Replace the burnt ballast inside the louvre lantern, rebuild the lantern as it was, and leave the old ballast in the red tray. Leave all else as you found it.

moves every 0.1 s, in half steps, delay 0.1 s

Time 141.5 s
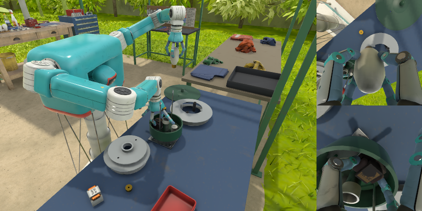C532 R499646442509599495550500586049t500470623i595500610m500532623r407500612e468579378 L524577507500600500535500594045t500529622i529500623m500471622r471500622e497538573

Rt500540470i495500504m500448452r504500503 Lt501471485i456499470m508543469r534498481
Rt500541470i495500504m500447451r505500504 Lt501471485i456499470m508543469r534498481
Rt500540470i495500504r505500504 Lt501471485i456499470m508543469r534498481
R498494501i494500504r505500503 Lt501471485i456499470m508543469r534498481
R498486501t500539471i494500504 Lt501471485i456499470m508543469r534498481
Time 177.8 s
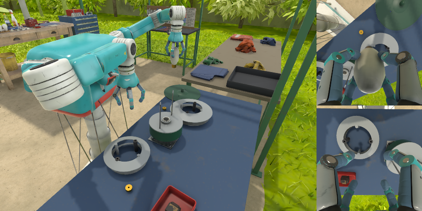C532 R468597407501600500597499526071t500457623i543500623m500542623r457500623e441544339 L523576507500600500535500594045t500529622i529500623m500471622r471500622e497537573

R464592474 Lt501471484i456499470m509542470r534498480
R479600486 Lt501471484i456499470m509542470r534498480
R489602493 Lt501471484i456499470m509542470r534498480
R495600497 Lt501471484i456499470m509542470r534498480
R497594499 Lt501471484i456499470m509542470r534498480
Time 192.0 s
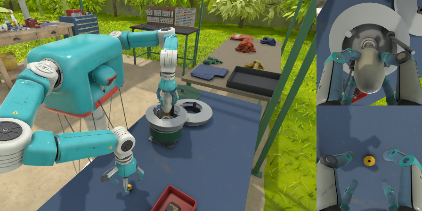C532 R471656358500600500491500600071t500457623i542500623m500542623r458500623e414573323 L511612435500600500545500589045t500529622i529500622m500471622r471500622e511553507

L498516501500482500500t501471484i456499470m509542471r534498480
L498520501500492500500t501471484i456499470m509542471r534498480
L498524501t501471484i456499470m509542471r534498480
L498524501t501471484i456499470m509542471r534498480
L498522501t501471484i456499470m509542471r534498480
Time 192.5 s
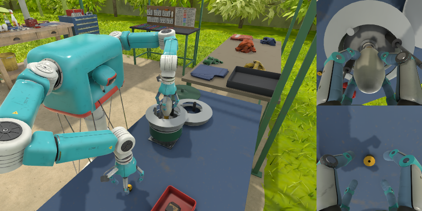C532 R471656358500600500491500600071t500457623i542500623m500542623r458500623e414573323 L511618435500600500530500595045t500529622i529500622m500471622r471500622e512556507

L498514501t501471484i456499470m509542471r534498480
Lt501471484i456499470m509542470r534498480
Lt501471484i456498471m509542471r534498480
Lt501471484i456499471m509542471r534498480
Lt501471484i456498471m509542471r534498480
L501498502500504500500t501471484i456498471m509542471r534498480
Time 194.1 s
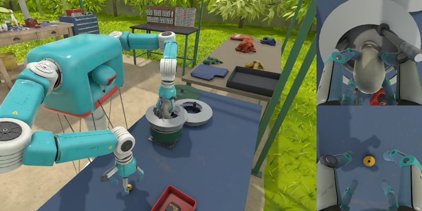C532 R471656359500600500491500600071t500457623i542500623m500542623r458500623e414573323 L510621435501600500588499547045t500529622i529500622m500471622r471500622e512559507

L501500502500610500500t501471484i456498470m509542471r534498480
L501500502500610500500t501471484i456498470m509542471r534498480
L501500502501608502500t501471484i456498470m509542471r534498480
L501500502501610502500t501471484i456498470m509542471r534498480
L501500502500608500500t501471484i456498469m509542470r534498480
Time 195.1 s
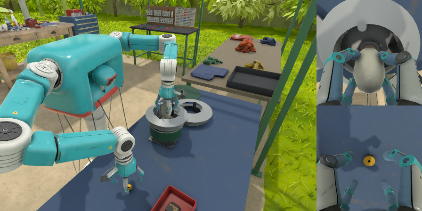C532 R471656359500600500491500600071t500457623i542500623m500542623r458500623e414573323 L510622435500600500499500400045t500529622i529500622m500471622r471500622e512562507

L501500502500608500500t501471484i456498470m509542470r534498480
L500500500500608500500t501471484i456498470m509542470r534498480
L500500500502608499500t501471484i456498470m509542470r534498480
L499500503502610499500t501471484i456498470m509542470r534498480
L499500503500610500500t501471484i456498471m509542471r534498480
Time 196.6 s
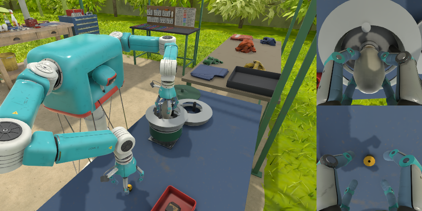C532 R471656358500600500491500600071t500457623i542500623m500542623r458500623e414573323 L510622435500600500489500599045t500529622i530500622m500471622r471500622e512564507

Lt501471484i456498471m509542471r534498480
L499500503500500500500t501471484i456498471m509542471r534498480
Lt501471484i456498471m509542471r534498480
Lt501471484i456498471m509542471r534498480
Lt501477489i464499481m506537478r527498487
L499498503t500492497i486499496m503513496r510499497
Lt500501500i501500500m500499500r499500500
L499494503t500502500i502500500m500498500r498500500
L499488503t500503500i502500500m500498500r498500500
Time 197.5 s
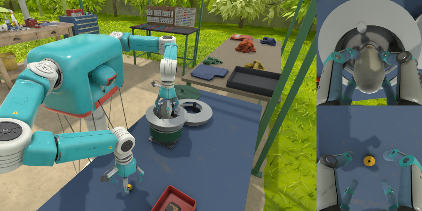C532 R471656358500600500491500600071t500457623i542500623m500542623r458500623e414573323 L510622435500600500493500600049t500531622i532500623m500468623r469500622e512564507

L498474501500498500500t500504500i503500500m500498500r497500500
L498458501500494500500t500507500i507500499m500493500r493500500
L499448498500484500500t500506501i507500500r493500501
L497450499500470500500i505500500
L498462501500436500500
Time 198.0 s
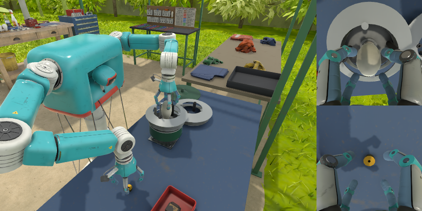C532 R471656359500600500491500600071t500457623i542500623m500542623r458500623e414573323 L511613435500600500484500599063t500538623i538500623m500462623r462500623e512560507

L498478501499406498500t500501500
L498490501500392500500r499500500
L498496501500388500500
L500498500502388499500e498488501
L498496501500390500500
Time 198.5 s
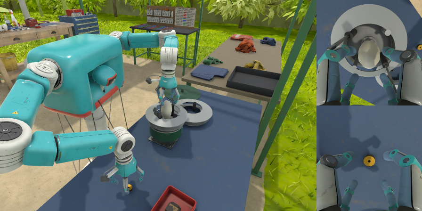C532 R471656359500600500491500600071t500457623i542500623m500542623r458500623e414573323 L510609435500600500412500547066t500540623i540500623m500461623r461500623e512556508

L498496501499388498500
L498498501500388500500
L498498501500388500500
L498498501500388500500
L498496501499388498500
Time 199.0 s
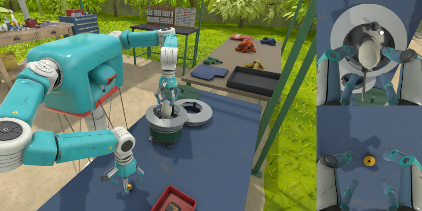C532 R471656359500600500491500600071t500457623i542500623m500542623r458500623e414572323 L510609435500600500415500447066t500540623i540500623m500460623r460500623e512553507

L498496501500388500500
L498498501500388500500
L498498501502388499500e496486495
L498496501500388500500
L498496501499388498500
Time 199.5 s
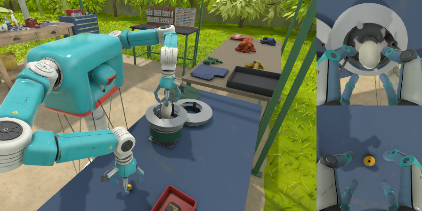C532 R471656359500600500491500600071t500457623i542500623m500542623r458500623e414572323 L510609435500600500505500400066t500540623i540500623m500460623r460500623e511550507

L499498503499390498500
L498498501500388500500
L498498501500386500500
L497498499500388500500
L498496501500388500500e494480496
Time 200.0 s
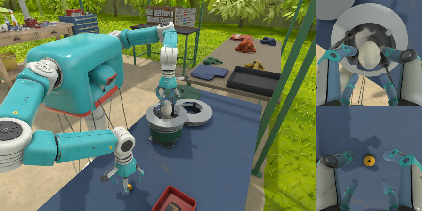C532 R471656358500600500491500600071t500457623i542500623m500542623r458500623e414572323 L510609435500600500589499455066t500540623i540500623m500460623r460500623e510547507

L498498501500388500500
L498502501500390500500
L498508501500396500500
L498524501500422500500
L498538501500456500500
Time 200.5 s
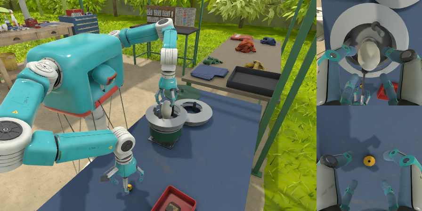C532 R471656359500600500491500600071t500457623i542500623m500542623r458500623e414572323 L511611435500600500586500551066t500540623i540500623m500460623r460500623e509543506

L498544501500480500500
L500542500500490500500
L500528500
L498516501
hold
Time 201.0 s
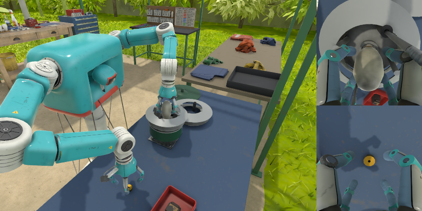C532 R471656359500600500491500600071t500457623i542500623m500542623r458500623e414572323 L511622435500600500577500564066t500540623i540500623m500460623r460500623e510548505

hold
hold
L498498501500504500500t500492500i492500500m500508501r509500500
L498498501500506500500t500488500i488500500m500511501r512500500
L498498501500508500500t500497500i497500500m500503500r502500500
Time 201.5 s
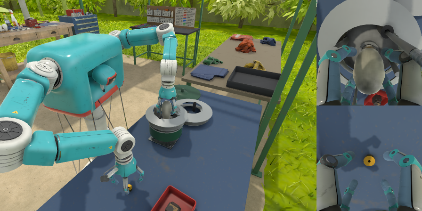C532 R471656359500600500491500600071t500457623i542500623m500542623r458500623e414572323 L510622435500600500578500562058t500535623i536500623m500464623r464500623e510548505

L498496501500510500500t500491497i486500496m500514496r514500496
L498496501500514500500t500479492i470500487m500530487r530500486
L498496501500524500500t500469484i458500474m500541475r543500473
L498496501499556498500t500469483i458500473m500539474r543500472
L500496500499586498500t500470483
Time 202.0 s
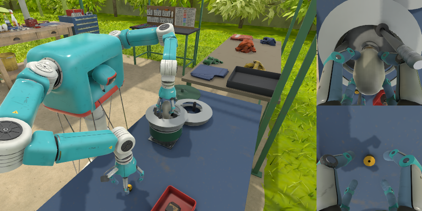C532 R471656359500600500491500600071t500457623i542500623m500542623r458500623e414572323 L510623435500600500588500547043t500529622i529500622m500473622r470500622e510549505

L500496500500602500500m500538475
L500496500500606500500
L498496501500606500500t500471484
L498496501500604500500
L498496501500604500500
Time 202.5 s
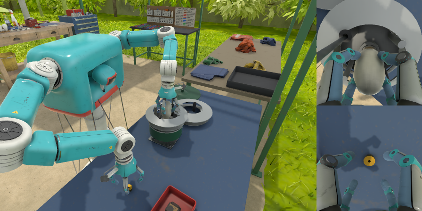C532 R471656359500600500491500600071t500457623i542500623m500542623r458500623e414572323 L511623435500600500589500455043t500529622i529500622m500473622r470500622e511552506

L498496501500606500500
L498496501500606500500
L498496501500604500500
L498496501500606500500
L498496501500606500500
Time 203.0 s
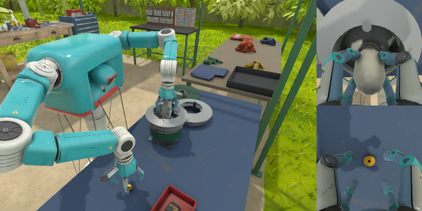C532 R471656358500600500491500600071t500457623i542500623m500542623r458500623e414572323 L511623435500600500511500401043t500529622i529500622m500473622r470500622e511555506

L499496503500604500500
L499496503500606500500
L499496503500606500500
L499496503500604500500
L499496503500604500500
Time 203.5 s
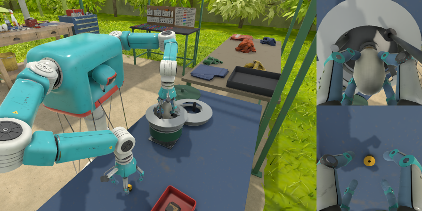C532 R471656358500600500491500600071t500457623i542500623m500542623r458500623e414572323 L510623434500600500423500437043t500529622i529500622m500473622r470500622e512558506

L499496503500606500500
L499496503500606500500
L501496502500606500500
L501496502500604500500
L501496502500604500500
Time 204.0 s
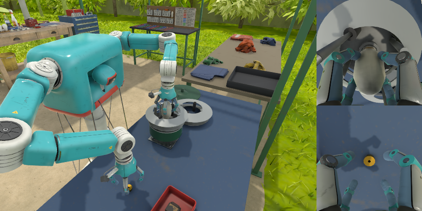C532 R471656358500600500491500600071t500457623i542500623m500542623r458500623e414572323 L510623435500600500405500530043t500529622i529500622m500473622r470500622e512560507

L501496502500604500500
L501496502500604500500
L501496502500604500500
L501496502500600500500i460501474m499538475r543501472
L501496502500562500500i460501474m499538475r543501472
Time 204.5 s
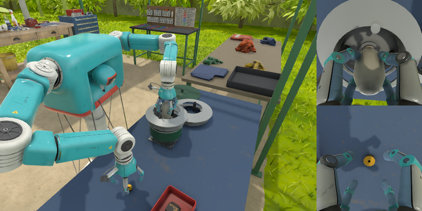C532 R471656359500600500491500600071t500457623i542500623m500542623r458500623e414572323 L510623435500600500472500596043t500529622i529500622m500473622r470500622e512561507

L500496500500522500500i460501474m499538475r543501472
Li460501474m499538475r543501472
Li460501474m499538475r543501472
Lt500477489i467501482m499531483r535501481
Lt500492497i488500496m499512496r513500496
L500494500t500501500i501500500m500499500r499500500
L501490502t500502500i502500500m500498500r498500500
L501484502t500502500i502500500m500497500r497500500
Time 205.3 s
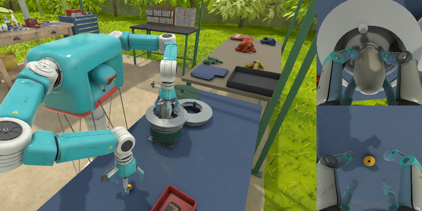C532 R471656359500600500491500600071t500457623i542500623m500542623r458500623e414572323 L510623435500600500490500600047t500531622i531500623m500471622r468500623e512561507

L498472501500498500500t500503500i502500500m500497500r496500500
L498458501500494500500t500507500i507500500m500491500r493500500e497472499
L498448501500484500500t500506501m500492501
L496446501500470500500
L496462501502440499500t500502500
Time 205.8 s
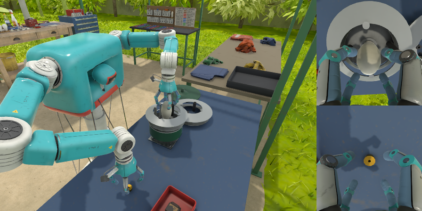C532 R471656358500600500491500600071t500457623i542500623m500542623r458500623e414572323 L511613435500600500481500598062t500538623i538500623m500463623r462500623e512556507

L498476501500410500500t500501500m500498500
L498490501500396500500
L500496500500392500500
L498498501500394500500
L498498501500392500500e496482501
